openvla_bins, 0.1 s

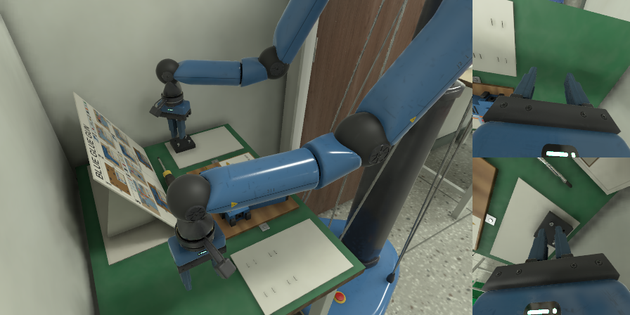R -201 -83 1044, 1 78 62, -96 -17 23, 19. L -70 238 617, 1 78 62, -88 30 -36, 56. Base. Camera 1432, -1 -78 -62

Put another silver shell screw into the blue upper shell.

127 133 133 128 129 129 51 128 128 128 128 128 128 152 128 128 128
